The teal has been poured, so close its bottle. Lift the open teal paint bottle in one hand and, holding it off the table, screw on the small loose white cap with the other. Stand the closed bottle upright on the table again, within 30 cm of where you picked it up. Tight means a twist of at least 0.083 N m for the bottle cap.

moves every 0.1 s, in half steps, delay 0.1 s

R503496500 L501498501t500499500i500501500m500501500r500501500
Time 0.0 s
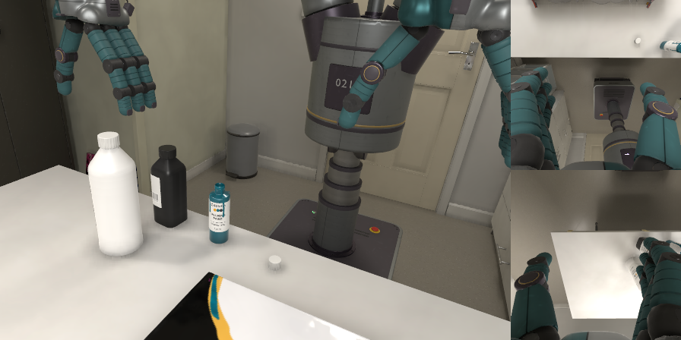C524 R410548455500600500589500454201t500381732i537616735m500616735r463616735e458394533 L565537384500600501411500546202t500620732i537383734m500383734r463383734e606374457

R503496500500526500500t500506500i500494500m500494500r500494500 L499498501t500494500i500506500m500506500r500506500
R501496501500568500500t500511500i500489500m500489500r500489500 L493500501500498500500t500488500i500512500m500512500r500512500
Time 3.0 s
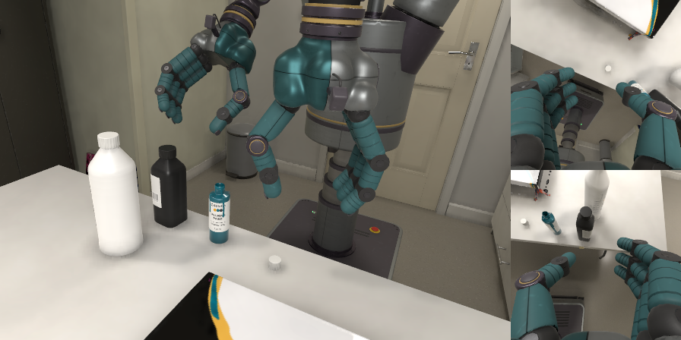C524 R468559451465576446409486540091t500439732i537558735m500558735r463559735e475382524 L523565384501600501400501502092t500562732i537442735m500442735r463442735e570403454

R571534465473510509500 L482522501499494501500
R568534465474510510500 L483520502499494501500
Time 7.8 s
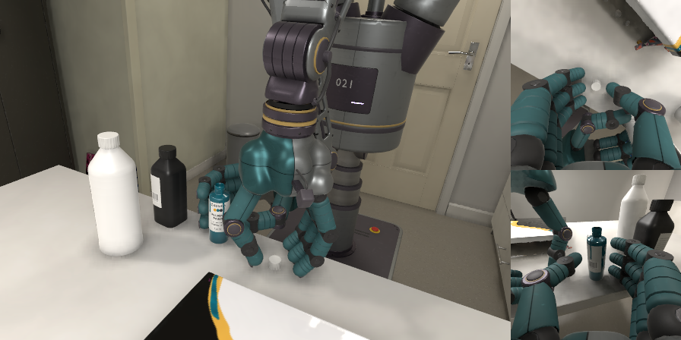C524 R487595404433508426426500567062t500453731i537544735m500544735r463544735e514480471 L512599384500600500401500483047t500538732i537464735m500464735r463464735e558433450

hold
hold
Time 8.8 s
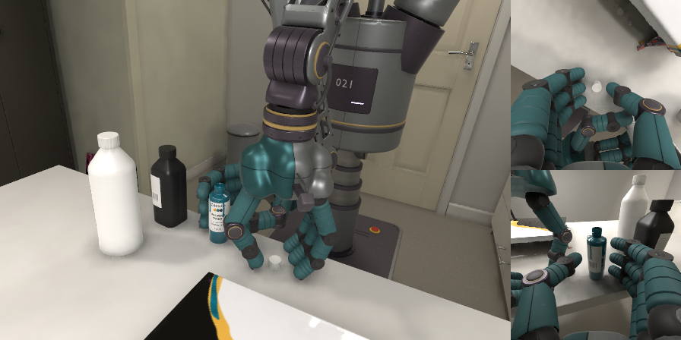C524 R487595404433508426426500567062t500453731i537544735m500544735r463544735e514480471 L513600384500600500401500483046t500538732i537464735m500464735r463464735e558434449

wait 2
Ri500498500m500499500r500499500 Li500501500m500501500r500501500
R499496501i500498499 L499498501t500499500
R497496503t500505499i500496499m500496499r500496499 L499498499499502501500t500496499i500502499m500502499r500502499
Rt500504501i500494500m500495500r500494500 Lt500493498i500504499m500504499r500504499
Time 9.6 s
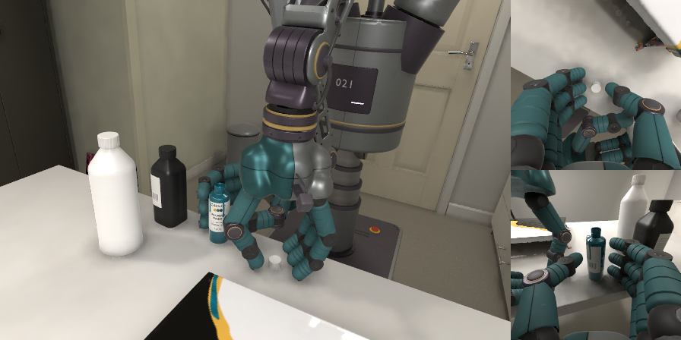C524 R486594404433508426426500567056t500456731i537540734m500541734r463540734e513479472 L512601384500600500401500484041t500535731i537466734m500466734r463466734e558434449

Rt500512500i500495500m500489500r500495500 Lt500494498i500504499m500504499r500504499
Rt500505500i500495500m500495500r500495500 Lt500496500i500503500m500504500r500504500
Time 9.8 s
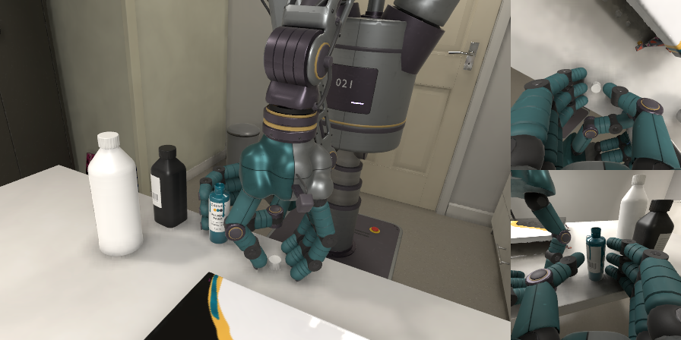C524 R486594404433508426426500567044t500461732i537533735m500534735r463533735e513479472 L512601384500600500401500484033t500530729i537469733m500469733r463469733e558434449

Rt500505500i500497500m500497500r500499500 Lt500497500i500503500r500503500
Rt500506498i500496499m500497499r500496499 Lt500505503i500498501m500498501r500498501
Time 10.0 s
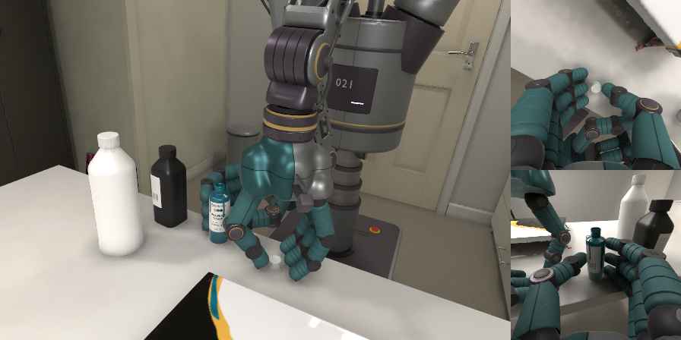C524 R486594404433508426426500567035t500466732i537531735m500530735r463531735e513479472 L512601384500600500401500484028t500527729i537471733m500471733r463471733e558434449

Rt500513495i500494498m500493498r500493498 Lt500501503i500503501m500503501r500503501
Rt500515494i500493497m500491497r500491497 Lt500496502i500508501m500508501r500508501
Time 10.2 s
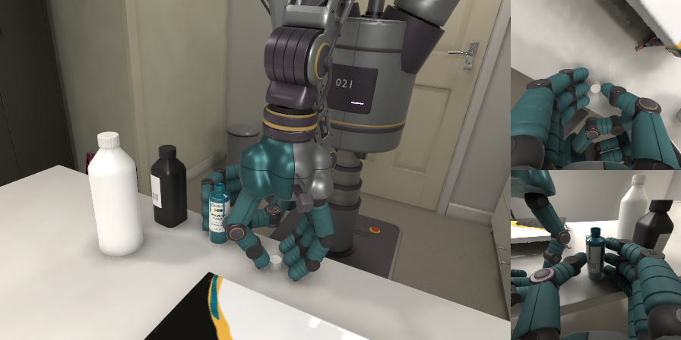C524 R486594404433508426426500567034t500467732i537529735m500530735r463530735e513479472 L512601384500600500401500484027t500527729i537472733m500472734r463472733e558434449

Rt500513496m500492498r500493498 Lt500499500i500501500m500501500r500500501
Ri500493498m500491498r500491498 Lt500493498i500503499m500503499r500503499
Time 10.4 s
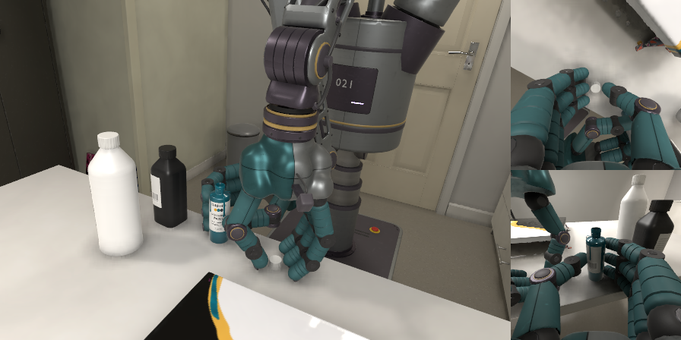C524 R486594404433508426426500567032t500469731i537528734m500529734r463530735e513479471 L512600384500600500401500484025t500528731i537474734m500474734r463474734e558434449

Lt500490496i500504498m500505498r500504498
Rr500492498 Lt500491497i500505499
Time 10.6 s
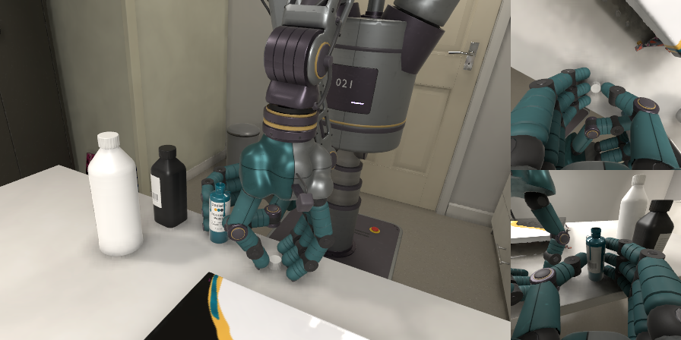C524 R486594404433508426426500567032t500469731i537528734m500529735r463530735e513479472 L512601384500600500401500484023t500526731i537475734m500475734r463475734e558434449

Rt500516495i500492498m500491497r500491497 L501492501
R500488503500494500500t500523491i500488496m500487495r500487495 L501476501500506500500t500495499m500507498r500501500
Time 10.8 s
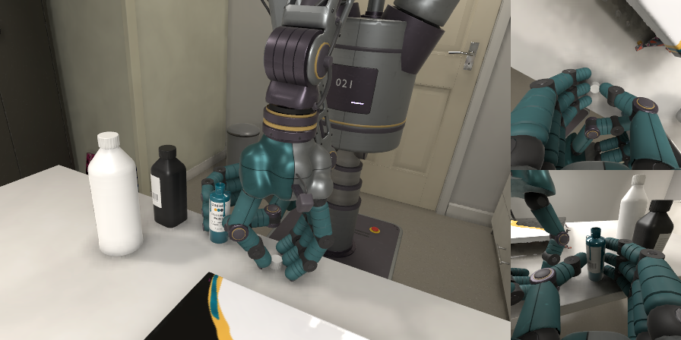C524 R486594404433508426426500567032t500468731i537528734m500529735r463529735e513479471 L512601384500600500401500484019t500522730i537479733m500475734r463479733e558434449

R500476503500486500500t500524490i500487496m500486495r500486495 L501456501500514500500t500499500i500499501m500506499r500499501
R500462500500480500500t500525490 L500432503500522500500
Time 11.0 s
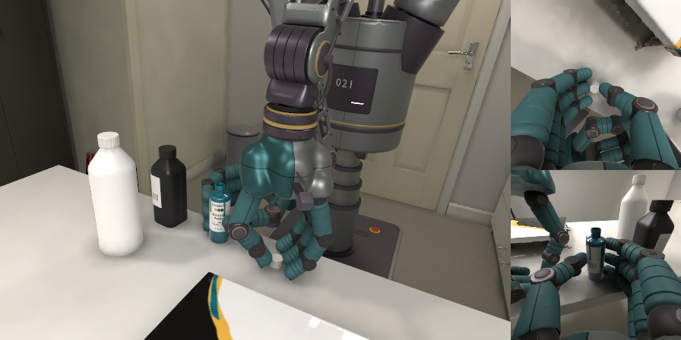C524 R486594404434508425425500566031t500469731i537528734m500528734r463529734e513479471 L512599384500600500401500485019t500522730i537480733m500475734r463480733e558432449

R503456497500474500500 L500418503500526500500m500506498
R509454492499470501500 L500404503501530499500t500496499m500506498
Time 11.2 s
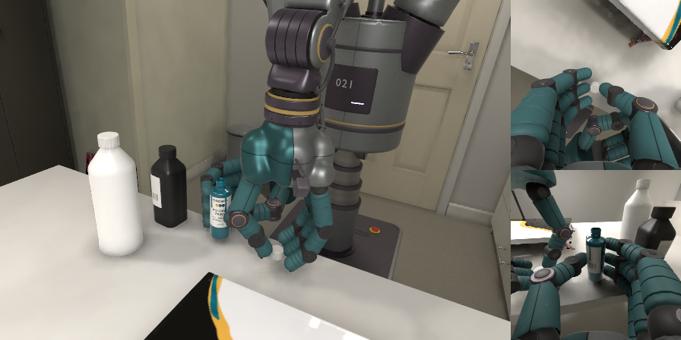C524 R487591404440509421420500560031t500469731i537528734m500528734r463529734e512474471 L512593384499600499400499493020t500523730i537479734m500475735r463479733e560427450

R516458485499468501500 L503398503503534497500i500501500m500506498r500501500
R526468476499466501500 L500392503501536499500t500494498i500502499m500507498r500502499
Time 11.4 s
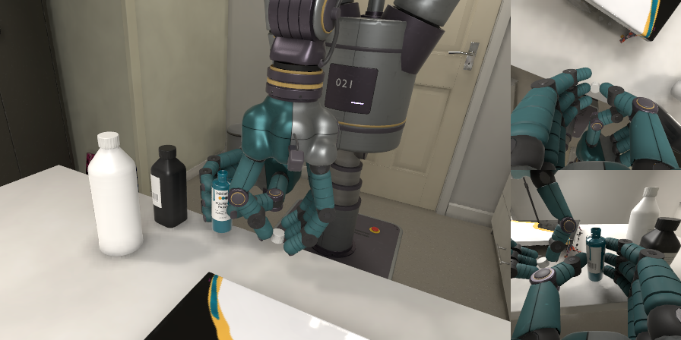C524 R488586403449509414414500551031t500469731i537528734m500528734r463529734e510468471 L512583384499600499400499504019t500523730i537479734m500475735r463478733e562419451

R532476470499466501500 L500392503501536499500
R535484470499466501500e514490495 L498392504501534499500t500493498i500502499m500508497r500502499
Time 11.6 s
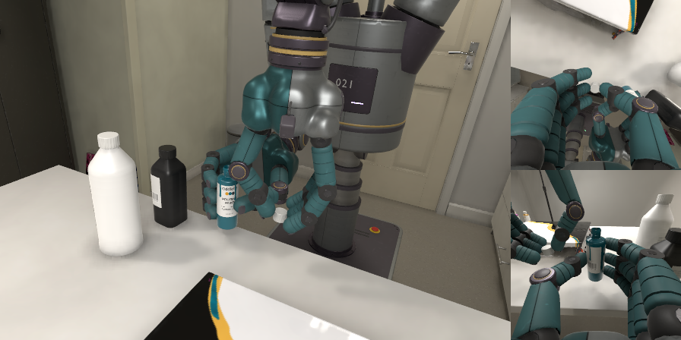C524 R491583400461508408408500539031t500469731i537528734m500528734r463529734e510464470 L512572384499600499402499518019t500522730i537479734m500475735r463479733e565411452

R535488470500468500500e514490495 L498396507503534497500t500494498
R532490473500470500500e509498498 L494404508503532497500r500501500
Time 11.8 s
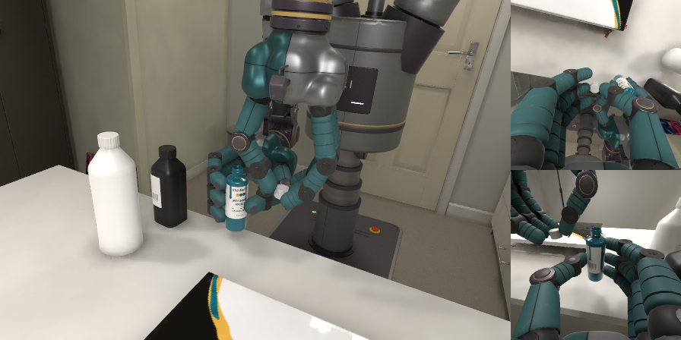C524 R495582397473508404404500527031t500469731i537528734m500528734r463529734e512463470 L512561384499600499405499531019t500522730i537480733m500475735r463480733e568403454

R526492476500474500500e509498498 L491424511503528497500m500509497
R521494481500478500500 L490468512503520497500
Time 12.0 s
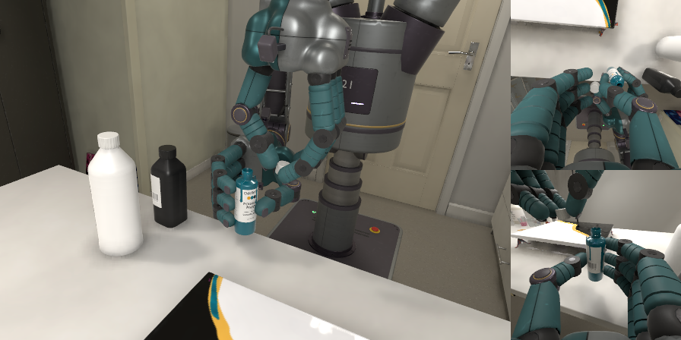C524 R499581393484508402401500516031t500469731i537528734m500528734r463529734e513462470 L511551385499600499409499542019t500522730i537481733m500475735r463481732e571397456

R516498488500484500500 L491514514503516497500i500501500
R509496492 L494528508501510499500
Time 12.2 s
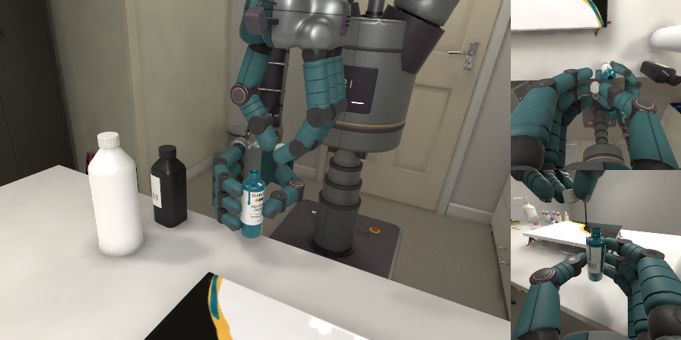C524 R502581391493508401400500508031t500469731i537528734m500528734r463529734e514462469 L510546386499600499413499550019t500522730i537481733m500475735r463481733e572395457

L498518504500506500500
R503494503501500501500
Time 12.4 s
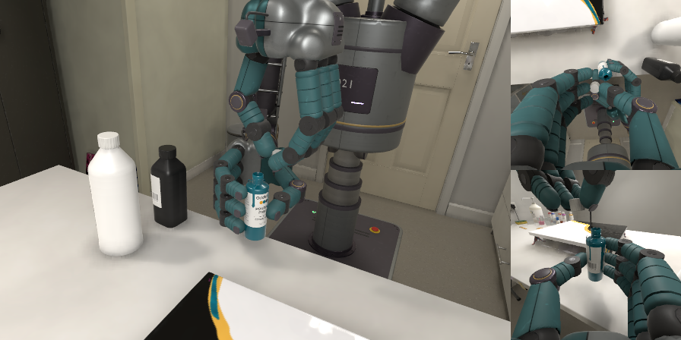C524 R503581390496508400400500504031t500469731i537528734m500528734r463529734e514462469 L509550387500600500416500554019t500522730i537482733m500475735r463481733e571398456

Lt500498500i500499501m500508498r500499501
Lt500500501i500497501m500507498r500498501
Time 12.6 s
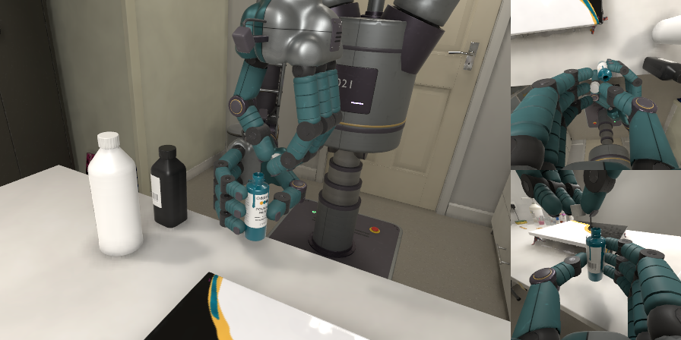C524 R503581390496508400400500504031t500469731i537528734m500528734r463529734e514462469 L509551387500600500416500555019t500522730i537482733m500475735r463481733e571398456

hold
L499498501m500505498
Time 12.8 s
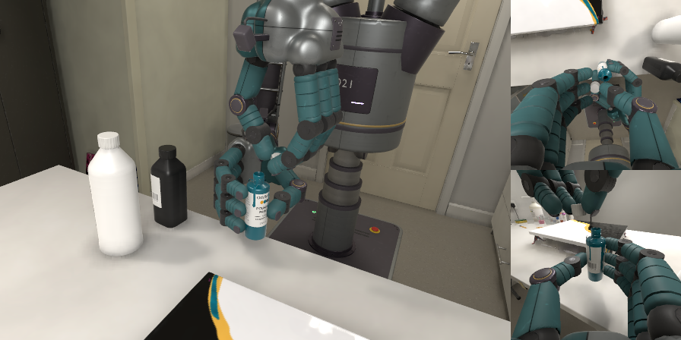C524 R503581390496508400400500504031t500469731i537528734m500528734r463529734e514461469 L509550387500600500416500555019t500523731i537481733m500476735r463480733e571398456

L486500505500500497500t500497498i500500501m500505498
L471502510497500494500
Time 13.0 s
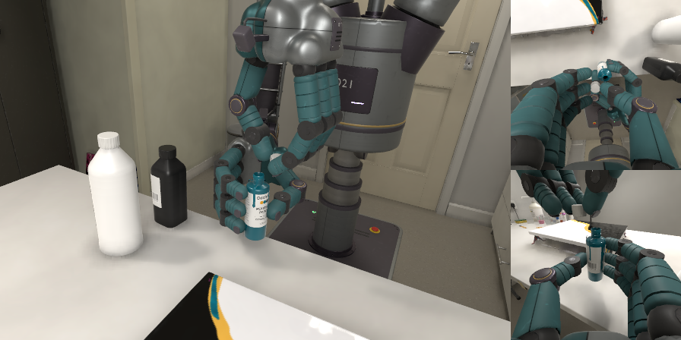C524 R503581390496508400400500504031t500469731i537528734m500528734r463529734e514461469 L509551387500600500416500555020t500524732i537479734m500476734r463479733e571398456

L463506513496500493500t500496499i500501500
L467512511496500493500t500496499
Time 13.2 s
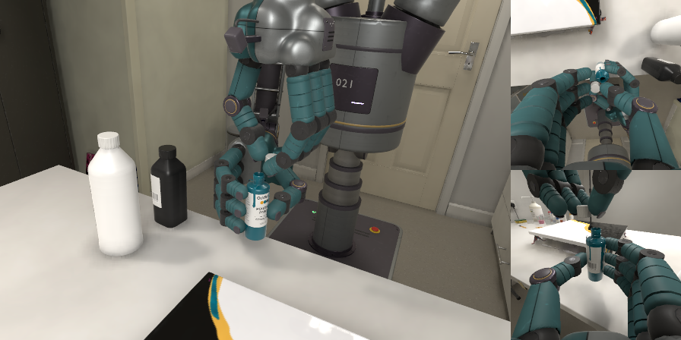C524 R503581390496508400400500504031t500469731i537528734m500528734r463529734e514461469 L506551388501600500416501555020t500524731i537479734m500476734r463479733e568400457

L480514508495500494500t500495499i500501499m500506499r500501500
L493512507t500496499
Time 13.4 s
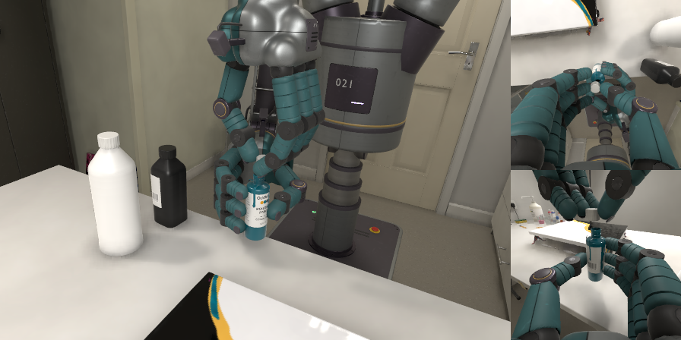C524 R503581390496508400400500504031t500469731i537528734m500528734r463529734e514461469 L502552389504600499416504555019t500524731i537480734m500476734r463479733e563403458

L500504503499500499500t500495498
R503496500 Lt500497499i500499500
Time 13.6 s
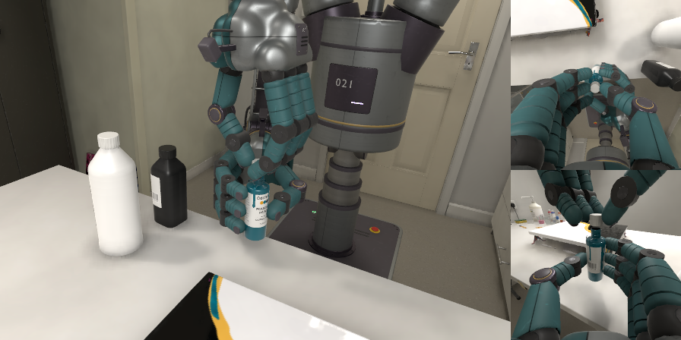C524 R503581390496508400400500504031t500469731i537528734m500528734r463529734e514461469 L501554389506600497416507554019t500523731i537480734m500476735r463480733e561405460

Lr500499500
L501496501499500501500t500498499
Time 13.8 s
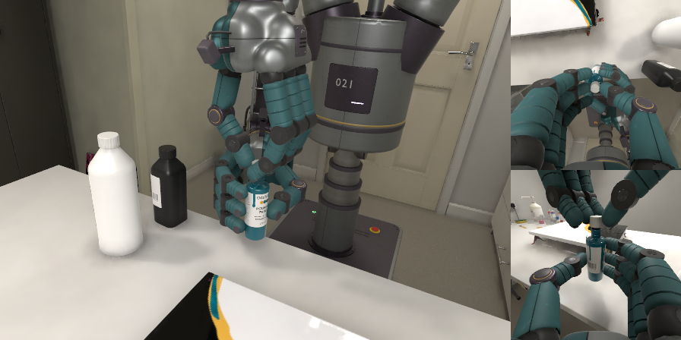C524 R503581390496508400400500504031t500469731i537528734m500528734r463529734e514461469 L501555389507600498416507554019t500523731i537480733m500476735r463480733e560406460

hold
hold
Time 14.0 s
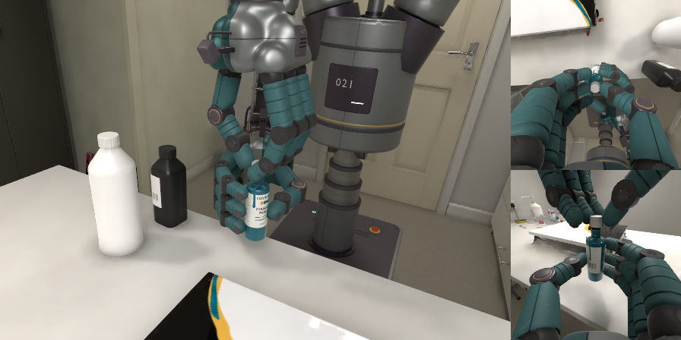C524 R503581390496508400400500504031t500469731i537528734m500528734r463529734e514461469 L501555389506600497416507554019t500523731i537480734m500476735r463480733e560405460

hold
R501496501
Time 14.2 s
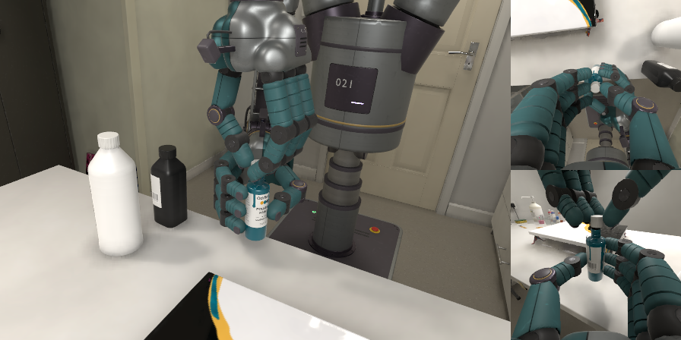C524 R503581390496508400400500504031t500469731i537528734m500528734r463529734e514461469 L501555389506600497416507554019t500524731i537480734m500476735r463479733e560405460

hold
hold
L504496502
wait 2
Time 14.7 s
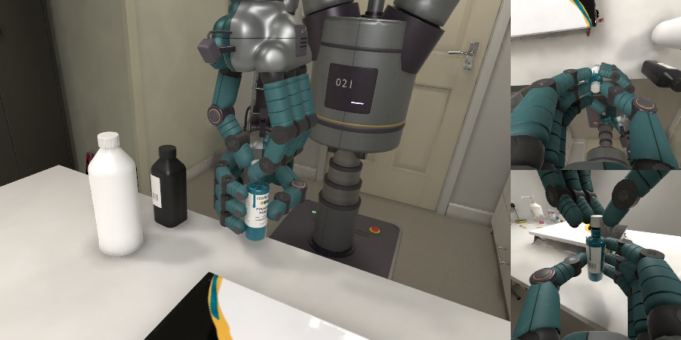C524 R503581390496508400400500504031t500469731i537528734m500528734r463529734e514461469 L501555389506600497416507554019t500524731i537480734m500476735r463479733e560405460

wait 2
L503498500
Rt500524491m500485495 L504498499
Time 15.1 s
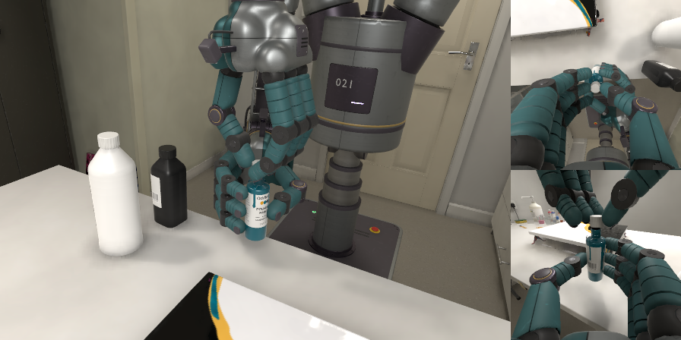C524 R503581390496508400400500504031t500469731i537528734m500528734r463529734e514461469 L501554389506600497416507554019t500524731i537480734m500476735r463479733e561405460

L504500499
L504504502
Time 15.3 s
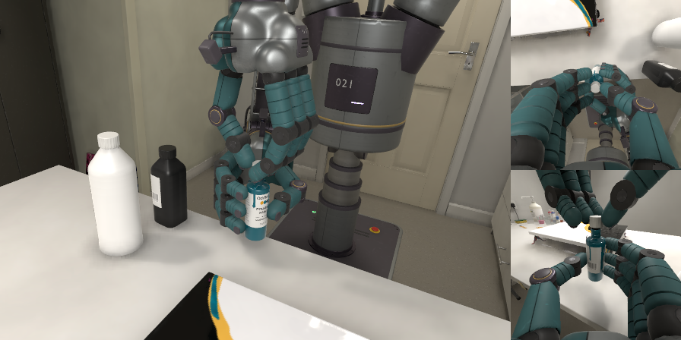C524 R503581390496508400400500504031t500469731i537528734m500528734r463529734e514461469 L502555389506600497416507554019t500524731i537480734m500476735r463479733e561405459

L503506503
L501508501
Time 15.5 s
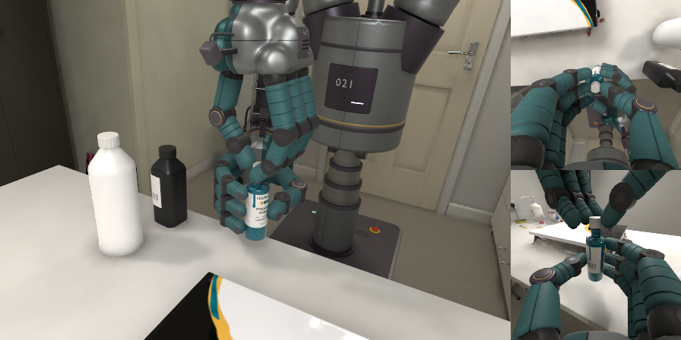C524 R503581390496508400400500504031t500469731i537527734m500528734r463529734e514461469 L502555389506600497416507554019t500524731i537480734m500476735r463479733e561405459

L501506501
L501506501
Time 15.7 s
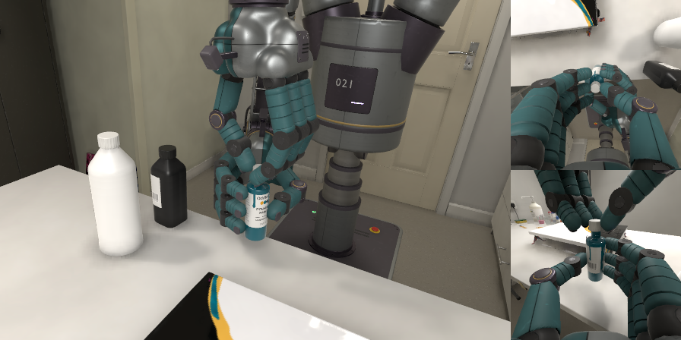C524 R503581390496508400400500504031t500469731i537527734m500528734r463529734e514461469 L502557389506600497416507554019t500524731i537480734m500476735r463479733e560406459

L501506501
L503506503
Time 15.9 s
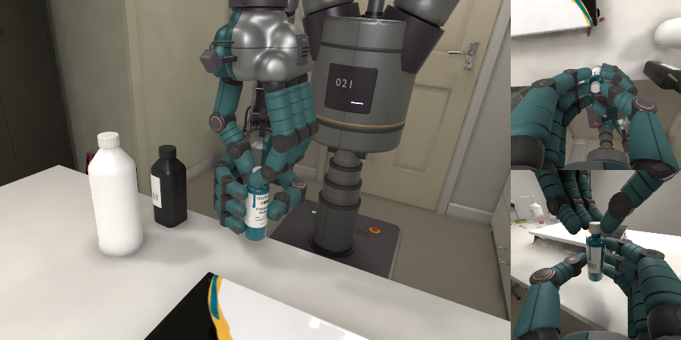C524 R503581390496508400400500504031t500469731i537527734m500528734r463529734e514461469 L502558389506600497416507554019t500524731i537480734m500476735r463479733e560407459

L503508503
L503508503
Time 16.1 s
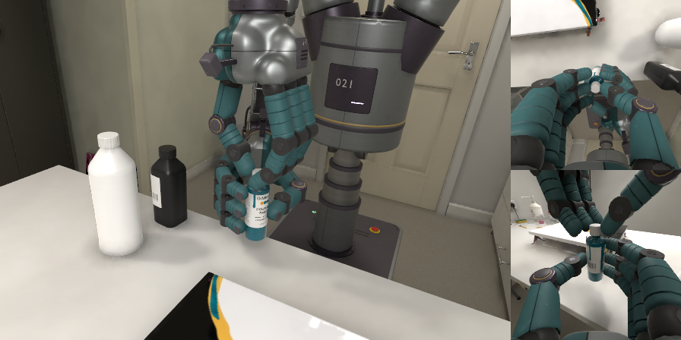C524 R503581390496508400400500504031t500469731i537527734m500528734r463529734e514461469 L502559389506600497416507554019t500524731i537480734m500476735r463479733e560407459

R501494501 L503494503t500495499i500501500m500506498r500501500
hold
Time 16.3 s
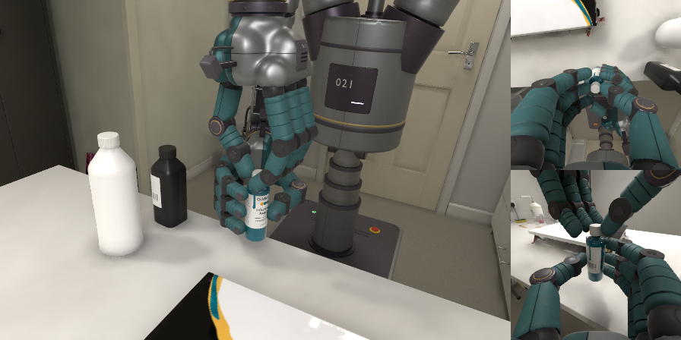C524 R503581390496509400400500504031t500469731i537527734m500528734r463529734e514462469 L502559389506600497416507554019t500524731i537480734m500477735r463479733e560408459

hold
hold
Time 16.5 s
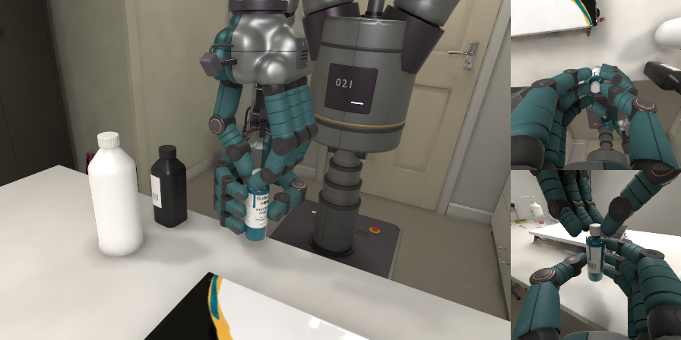C524 R503581390496508400400500504031t500469731i537527734m500528734r463529734e514461469 L502558389506600497416507554019t500524732i537480734m500477735r463480733e560407459

hold
hold
L503496500504512507500t500497499i500499500
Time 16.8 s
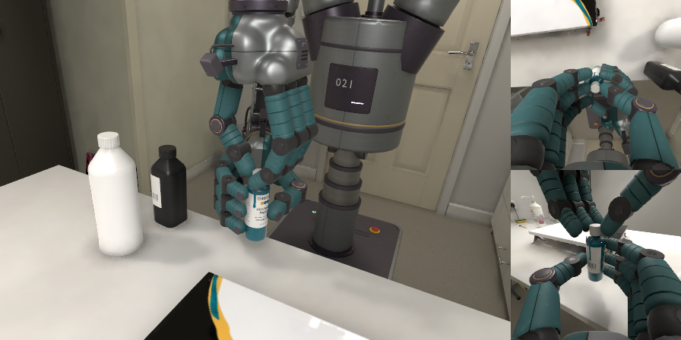C524 R503581390496508400400500504031t500469731i537527734m500528734r463529734e514461469 L502559389506600497416507554019t500523732i537480734m500476735r463480733e560407459

L506496500507526513500
L507496499507542510500
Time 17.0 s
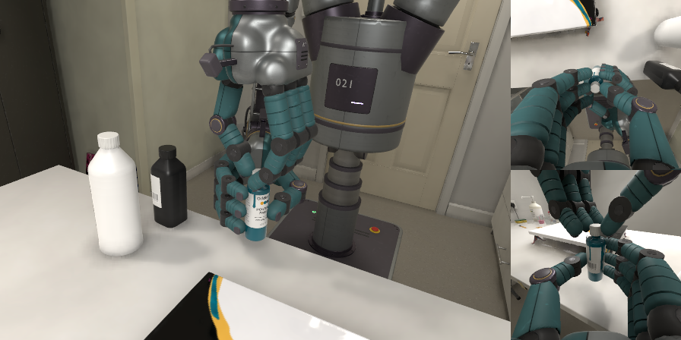C524 R503581390496508400400500504031t500469731i537527734m500528734r463529734e514462469 L502559389505600498418505557019t500523732i537480734m500476735r463480733e561407458

R501496501 L504496502503560506500t500495498i500501500
L500498503501584501500t500494498m500507498r500501500
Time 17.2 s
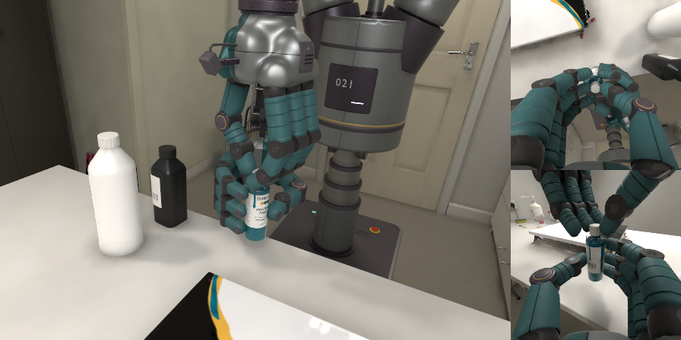C524 R503581390496508400400499504031t500469731i537527734m500528734r463529734e514461469 L502559389501600500427501569019t500524732i537480734m500477735r463480733e566406455

L501498504500600500500t500493498i500502500
L503496503500608500500t500492497i500502499m500508497r500502499
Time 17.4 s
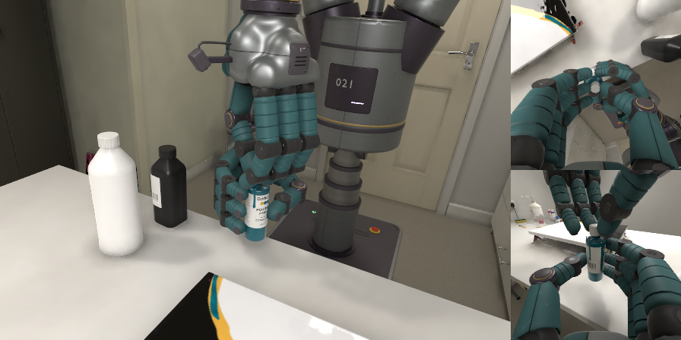C524 R503581390496508400400499504031t500469731i537527734m500528734r463529734e514462469 L502559389500600500451500587019t500524732i537480734m500477735r463480733e569406452

L503496503500610500500t500491497i500502499m500509497
L504498502500608500500
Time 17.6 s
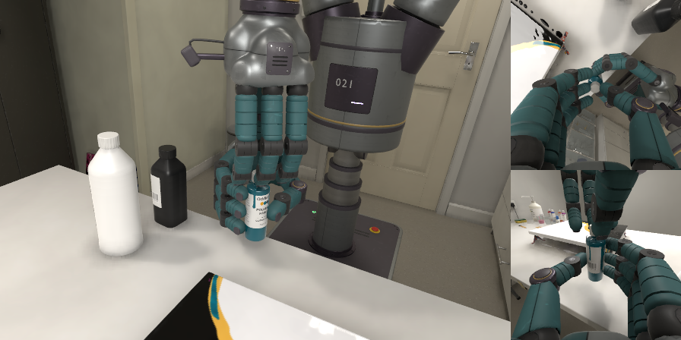C524 R503581390496508400400500504031t500469731i537527734m500528734r463529734e514461469 L502559389500600500490500600019t500523732i537481733m500476735r463481733e572406449

L503498503500608500500i500502500r500501500
L504498502501608499500i500501500r500501500
